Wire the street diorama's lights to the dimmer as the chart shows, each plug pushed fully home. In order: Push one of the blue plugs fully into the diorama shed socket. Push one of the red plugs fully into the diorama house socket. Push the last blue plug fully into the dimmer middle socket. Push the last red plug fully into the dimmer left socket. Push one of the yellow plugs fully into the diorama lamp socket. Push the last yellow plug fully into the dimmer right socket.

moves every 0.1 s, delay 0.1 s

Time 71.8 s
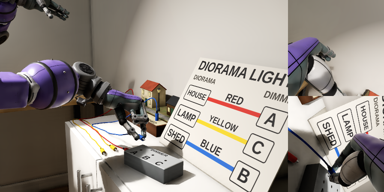C513 R498573446540579453586485549001t513534625i516556626m507544567r490541559e416533396 L414490575578560483470513406096t515512623i521394624m504394625r487393622e330508607

R492506468501496499500
R495511478
R498513487
R499513494500500500500
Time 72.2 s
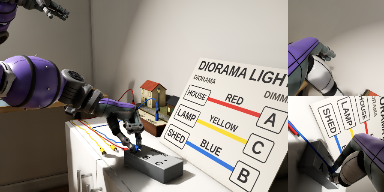C513 R496576434543579456583484553001t513535625i516556626m507544567r490542560e409520386 L413490575578560483470513406096t515512623i521394624m504394625r487393622e330508607

R500509498t501504499i501497499
R500504500t500499500i500499500
R500501501i500501500
Rt500498500i499502500
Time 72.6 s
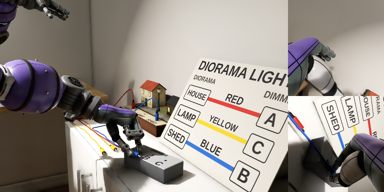C513 R495579433543579456583484553002t512533625i516557626m507544567r490542560e408520386 L413490575578560483470513406096t515512623i521394624m504394625r487393622e330508607

Rt501498500i500502500
Rt501497500i500503500
Ri500504500
Rt501500500m500500502r500499503
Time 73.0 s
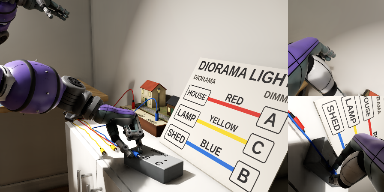C513 R495579433543579456583484553006t513531625i516559626m507544567r490542560e408521386 L414490575578560483470513406096t515512623i521394624m504394625r487393622e330508607

Rr500499504
Rt502502500m500500502r500499505
Ri499500500m500500502
hold
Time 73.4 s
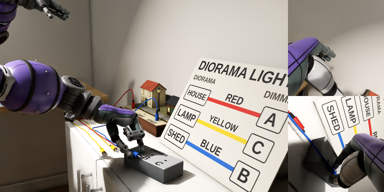C513 R496579433543579456583484553006t514532625i516562626m507544570r490540564e408521386 L414490575578560483470513406096t515512623i521394624m504394625r487393622e330508607

Rm499500502r500500501
Rm499500502
Rm500500502
Rm500500502
Rm500500502
hold
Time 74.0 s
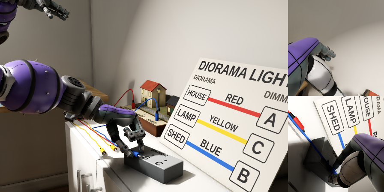C513 R496579433543579456583484553005t515532625i515562626m506544574r490540566e408521386 L414490575578560483470513406096t515512623i521394624m504394625r487393622e330508607

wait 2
R500502501498505500500
R501503501496509501500t500504500i501495500
R501502502t500506500i501493500
R500502500499503500500t500506500i501492500
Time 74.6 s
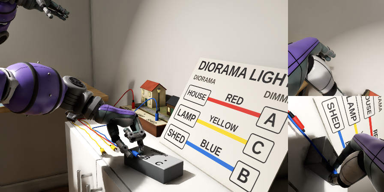C513 R496579433540578452586485548004t515533625i515561626m506544574r490540566e410524388 L413490575578560483470513406096t515512623i521394624m504394625r487393622e330508607

R499502499500501500500t500502499i501494499
R500502499t501506498i502491497m500500499r500500499
Rt501510496i502487495m500500497r500500497
Rt502513496i502489496
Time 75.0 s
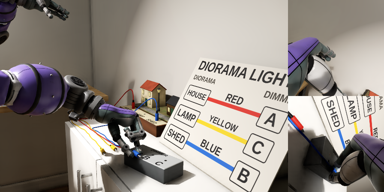C513 R496579433539577450588485546001t515534625i516557627m506544574r490540566e410525389 L413490575578560483470513406096t515512623i521394624m504394625r487393622e330508607

Ri502491496m500500497r500500497
Rt502513496m500500497r500500497
Rm500500497
Ri501488495m500500497r500500497
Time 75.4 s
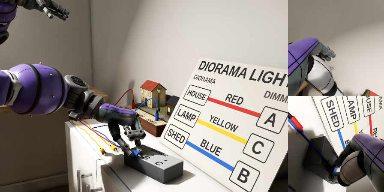C513 R496579433539577450588485546000t515536624i516558627m506544570r490540562e410526389 L413490575578560483470513406096t515512623i521394624m504394625r487393622e330508607

hold
Rt501510497m500500497r500501497
hold
R500501499t501512496i502485495m500500497
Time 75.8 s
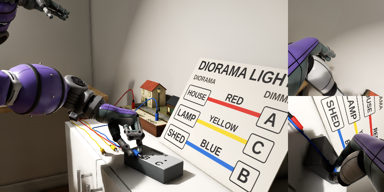C513 R496579433539577450588485546000t515536624i516558626m506544566r490541558e410526389 L413490575578560483470513406096t515512623i521394624m504394625r487393622e330508607

R499496499502501500500t502519493i504479491m500501498r500501499
R499490498504502500500t502521492i504477490m500501498
R499483497510505499500t502518493i503480492r500501499
R499481496515507499500t502512496i501487495m500500499r500501499
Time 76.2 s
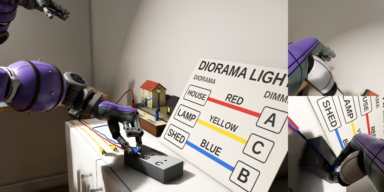C513 R495577433538579452589483543000t515536624i518557626m506545564r490542557e410524388 L414490575578560483470513406096t515512623i521394624m504394625r487393622e330508607

R500482495517508498500t502510497i501489496m500500499
R501485494517509498500
R502487494517509498500
R502488494517509498500
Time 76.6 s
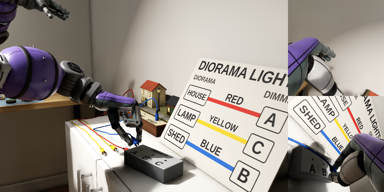C513 R495570431535588469592472526001t515536624i516557626m506545563r490543556e407516385 L414490575578560483470513406096t515512623i521394624m504394625r487393622e330508607

R502490494517508499500
R502491494517509499500
R503493494517509498500
R503494494517509498500
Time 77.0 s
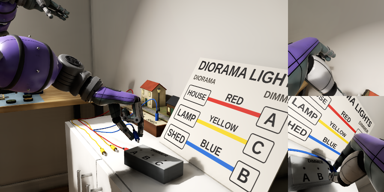C513 R496566430534593487594467506001t515536624i516557626m506545563r490543556e405510383 L414490575578560483470513406096t515512623i521394624m504394625r487393622e330508607

R503495494517508498500
R503495494517509498500
R503497495517509498500
R504497496517508498500
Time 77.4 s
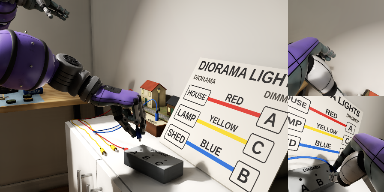C513 R498564428536593507593465486001t515536624i516557626m506545563r490543556e402505382 L414490575578560483470513406096t515512623i521394624m504394625r487393622e330508607

R504498495517508498500
R504499495517509498500
R504501495517509498500
R504502496517509498500
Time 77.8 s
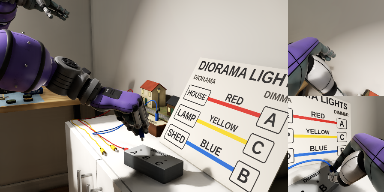C513 R499563427540588525589469465001t515536624i516557626m506545563r490543556e401504381 L414490575578560483470513406096t515512623i521394624m504394625r487393622e330508607

R504502497517509498500
R505502497517509498500
R505504498517508498500
R504505499517508498500
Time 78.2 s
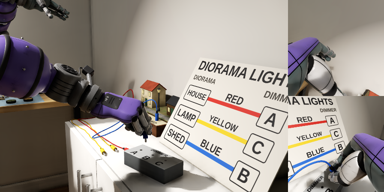C513 R502564426547579541582478448001t515536624i516557626m506545563r490543556e400505381 L414490575578560483470513406096t515512623i521394624m504394625r487393622e330508607

R504505500516509498500
R505506500516509498500
R506508502517508499500
R506508503516508499500
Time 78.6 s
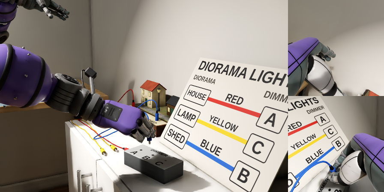C513 R504566426554566552574491434001t515536624i516557626m506545563r490543556e401508381 L414490575578560483470513406096t515512623i521394624m504394625r487393622e330508607

R504505503510505499500
R501502501
hold
hold
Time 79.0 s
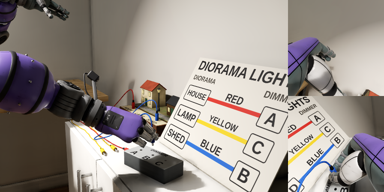C513 R505567428558559557571499429001t515536624i516557626m506545563r490543556e403510382 L414490575578560483470513406096t515512623i521394624m504394625r487393622e330508607

R500506508499500501500
R501513515499500502500
R501515513
R502513506
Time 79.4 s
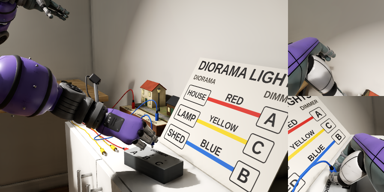C513 R506571431557560556571499429001t515536624i516557626m506545563r490543556e404513383 L414490575578560483470513406096t515512623i521394624m504394625r487393622e330508607

R501510502
R501508501
R500506500
R500506500
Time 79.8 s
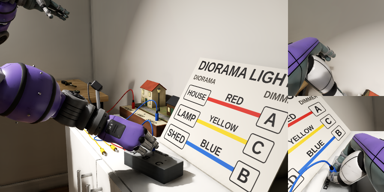C513 R506575432557560556571499429001t515536624i516557626m506545563r490543556e406516384 L414490575578560483470513406096t515512623i521394624m504394625r487393622e330508607

R500506500
R500505499
R499504499t501512496i502488496
Rt501514495i503486495
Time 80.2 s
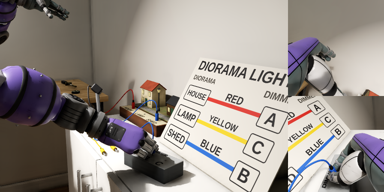C513 R506576432557560556571499429001t516535624i516557626m506545563r490543556e406517384 L413490575578560483470513406096t515512623i521394624m504394625r487393622e330508607

Rt501516494i503484494
Rt501518494i503482493
Rt501523491i503477490
R501503501t501526489i504473487
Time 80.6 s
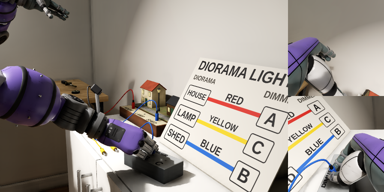C513 R506576432557560556571499429000t517536624i517557626m506545563r490543556e406516384 L413490575578560483470513406096t515512623i521394624m504394625r487393622e330508607

R501504501
R500505500t502526489
R500507500
R500508500
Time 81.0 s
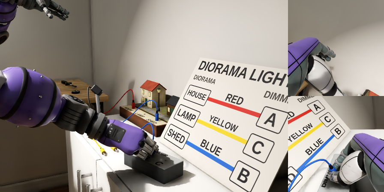C513 R506577432557560556571499429000t517537624i517557626m506545563r490543556e406517384 L413490575578560483470513406096t515512623i521394624m504394625r487393622e330508607

R500508500
R500509500
R500509500
hold
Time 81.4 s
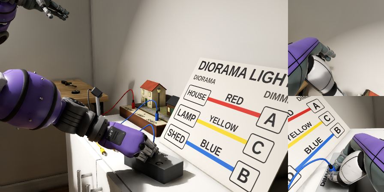C513 R506578432557560556571499429000t517537624i517557626m506545563r490543556e407518385 L413490575578560483470513406096t515512623i521394624m504394625r487393622e330508607

hold
hold
R500503501
R500501501t500520492i503479491
R500501501t500507498i501493498
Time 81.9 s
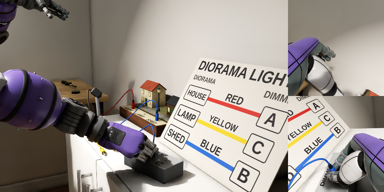C513 R506578432557560556571499429000t518537624i517557626m506545563r490543556e407518385 L413490575578560483470513406096t515512623i521394624m504394625r487393622e330508607

Rt500499500i500501500
Rt501499500i500501500
R500501500t501498500i500501500
Rt500498500i500501500
